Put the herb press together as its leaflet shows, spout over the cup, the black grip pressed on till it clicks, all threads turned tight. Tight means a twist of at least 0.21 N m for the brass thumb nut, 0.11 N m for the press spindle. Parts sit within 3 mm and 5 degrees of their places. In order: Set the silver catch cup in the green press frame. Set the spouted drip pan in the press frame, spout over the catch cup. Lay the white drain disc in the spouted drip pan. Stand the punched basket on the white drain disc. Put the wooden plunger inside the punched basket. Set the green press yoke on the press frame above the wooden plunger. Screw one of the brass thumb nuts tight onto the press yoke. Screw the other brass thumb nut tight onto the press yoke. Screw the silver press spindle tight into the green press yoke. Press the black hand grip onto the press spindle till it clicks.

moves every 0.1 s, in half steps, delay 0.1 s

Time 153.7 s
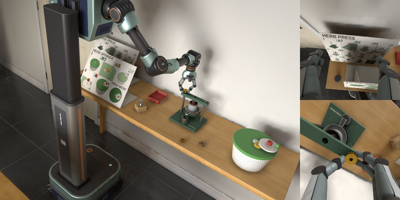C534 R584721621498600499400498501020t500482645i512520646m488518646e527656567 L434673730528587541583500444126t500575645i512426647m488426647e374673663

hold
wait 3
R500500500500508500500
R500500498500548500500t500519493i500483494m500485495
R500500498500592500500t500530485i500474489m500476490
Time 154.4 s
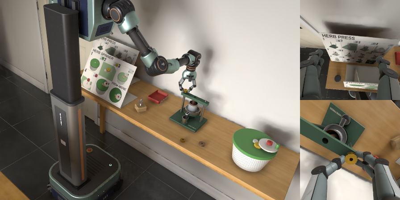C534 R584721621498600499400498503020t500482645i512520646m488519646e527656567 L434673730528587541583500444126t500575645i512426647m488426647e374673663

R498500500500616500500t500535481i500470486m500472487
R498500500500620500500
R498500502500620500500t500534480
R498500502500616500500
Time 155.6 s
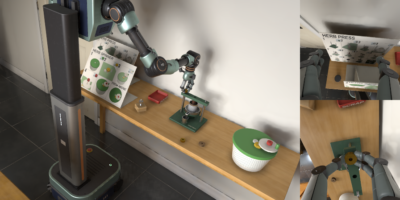C534 R583721620500600501576499564018t500482645i512518646m488516645e526656565 L434673730528587541583500444126t500575645i512426647m488426647e374673663

R505500505502616500500
R505500505500618500500
R507498505500620498500
R507500505500622498500
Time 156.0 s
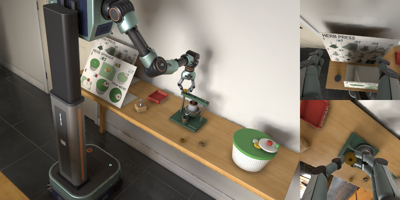C534 R583721620501600500599499487018t500482645i512518646m488517646e526657565 L434673730528587541583500444126t500575645i512426647m488426647e374673663

R507500503502622498500
R507500503502622498500
R508500500500622498500
R508500500500620498500
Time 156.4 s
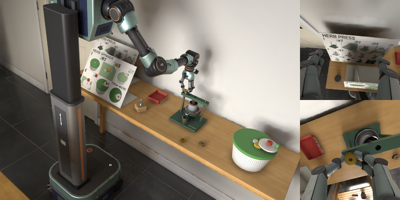C534 R583721621501600499554499416018t500482645i512518646m488517646e526657566 L434673730528587541583500444126t500575645i512426647m488426647e374673663

R506500501500620498500
R506500499500622498500
R506500499500596500500
R505498497500550500500
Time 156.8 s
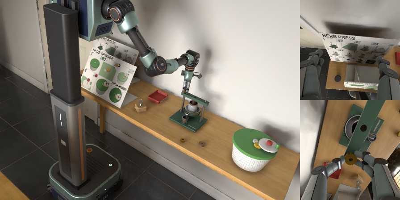C534 R583721621500600498471499404018t500482645i512518646m488517646e526657567 L434674730528587541583500444126t500575645i512426647m488426647e374673663

R504498497
hold
hold
R500498498500500500500
hold
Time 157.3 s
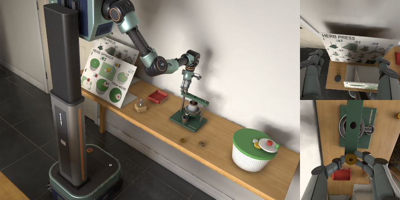C534 R583721621500600499451498413018t500482645i512518646m488517646e526657567 L434673730528587541583500444126t500575645i512426647m488426647e374673663

hold
hold
R498498498
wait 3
R502498498500496500500t500526488i500479491m500481492
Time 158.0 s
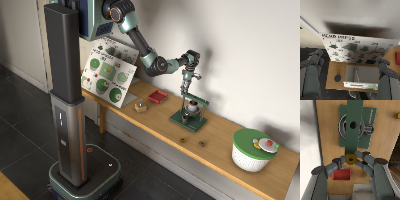C534 R583721621499600499451498413018t500482645i512518646m488517646e526657567 L435673730528587541583500444126t500575645i512426647m488426647e374673663

R504500497500494498500t500508497i500494498m500494498
R504500497500492498500t500499500i500501500m500501500
R504500497500484498500t500498500i500502500m500502500
R504500497500446500500t500497500i500502500m500503500
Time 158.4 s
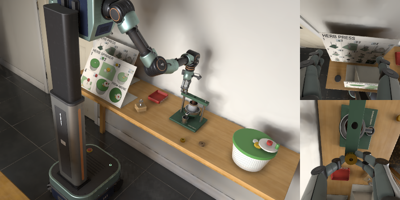C534 R583721621500600498454499411021t500481645i512520646m488519646e526657567 L434673730528587541583500444126t500575645i512426647m488426647e374673663

R502500498500404500500t500496500i500503500m500503500
R500498498500384500500
R498498498500380498500
R496496499500380498500
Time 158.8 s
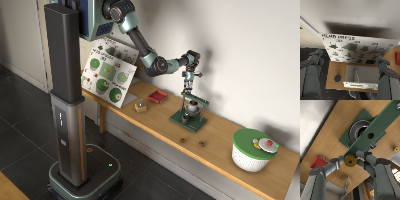C534 R584721621501600499522498402029t500477645i512523646m488523646e526657567 L435673730528587541583500444126t500575645i512426647m488426647e374673663

R496496499500384500500t500499500m500501500
R498498498500382500500t500499500
R500498498500382500500
R498498498500386500500
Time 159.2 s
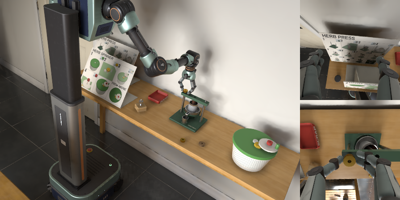C534 R584721621502600500583498444031t500476645i512524646m488523646e526657566 L434673730528587541583500444126t500575645i512426647m488426647e374673663

R498498498500386500500
R498498498500384500500
R500498498500382500500
R500498498500384500500
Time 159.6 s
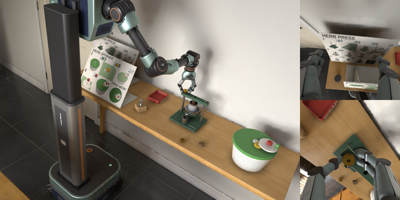C534 R584721621501600501594499533032t500474645i512524646m488524646e526657565 L434673730528587541583500444126t500575645i512426647m488426647e374673663

R500498498500384500500
R500498498500382500500t500502500
R498498500500386500500
R498496500500386500500
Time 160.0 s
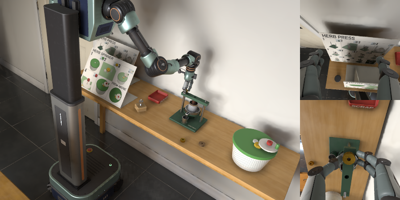C534 R584721621500600501537499593032t500475645i512524646m488524646e527656565 L435673730528587541583500444126t500575645i512426647m488426647e374673663

R498496500502386500500
R498496500502384500500
R498498498500382500500t500499500
R496498499500384498500
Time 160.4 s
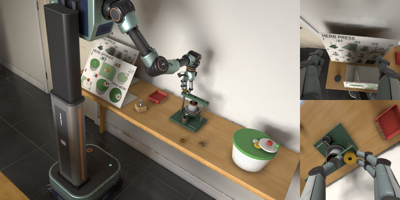C534 R584721621498600501455498589031t500476645i512524646m488524646e527656566 L435673730528587541583500444126t500575645i512426647m488426647e374673663

R496498501500386498500
R498498500500384500500i500501500m500501500
R498498500500382500500
R498498498500384500500
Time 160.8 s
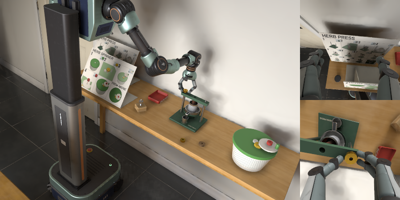C534 R584721621498600500404498527032t500475645i512524646m488524646e527656567 L435673730528587541583500444126t500575645i512426647m488426647e374673663

R498498498500384500500
R498498498500390500500
R496498499500428500500
R496498499500470500500
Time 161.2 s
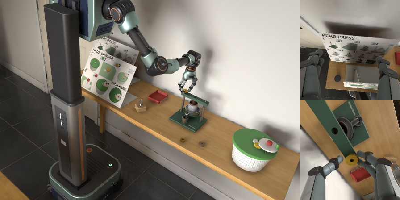C534 R584721621499600498414498450033t500475645i512525647m488524646e527657568 L435673730528587541583500444126t500575645i512426647m488426647e374673663

hold
hold
R498496498502504498500t500503500i500497500m500497500
R498494498502508498500t500505500i500495500m500496500
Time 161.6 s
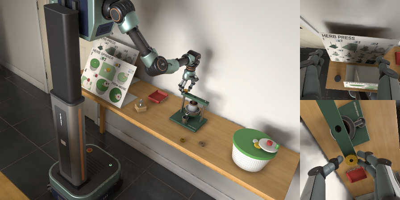C534 R584721621499600498417498445033t500475646i512525647m488524646e527657568 L435673730528587541583500444126t500575645i512426647m488426647e374673663

R498492498502510498500t500505500m500496500
R496492501502510500500t500505500i500495500m500496500
R496494501502510500500t500505500i500495500m500495500
R498494500502516498500t500501500i500500499
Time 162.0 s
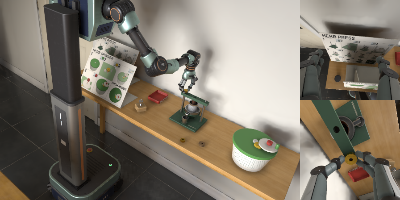C534 R584720621500600500413499451024t500480646i512520647m488521647e527657566 L435673730528587541583500444126t500575645i512426647m488426647e374673663

R498494500502552498500t500507497i500495498m500495498
R498494500500590500500t500521490i500484494m500485494
R498496500500610500500t500533482i500473489m500475489
R498496500500616500500t500530484i500476490m500477490
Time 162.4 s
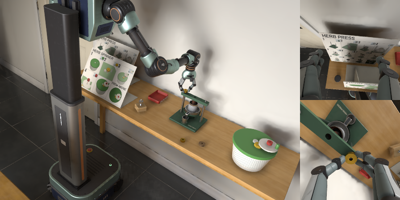C534 R584720621500600500400500494020t500482645i512519646m488519646e527656565 L435673730528587541583500444126t500575645i512426647m488426647e374673663

R496494501500618500500t500526487i500478491m500480492
R496494501500620500500t500529484i500476489m500478490
R496494503500620500500t500532481i500473488m500475489
R496494503500618500500t500534480i500472487m500474488
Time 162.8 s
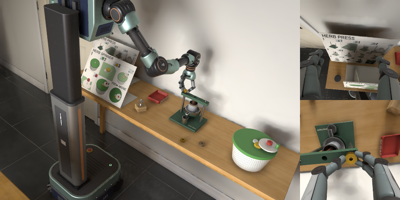C534 R584720620500600499430500572019t500482645i512519646m488518646e527656566 L435673730528587541583500444126t500575645i512426647m488426647e374673663

R497494505502622500500
R499494504502620498500
R499494506500622498500
R499494506500620500500
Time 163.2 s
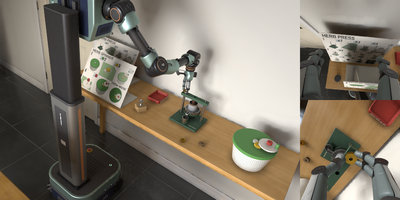C534 R583720620500600499510501599019t500482645i512518646m488518646e527656565 L435673730528587541583500444126t500575645i512426647m488426647e374673663

R501494506502616500500
R501494506502614498500
R503494505500614498500
R503494505500616500500
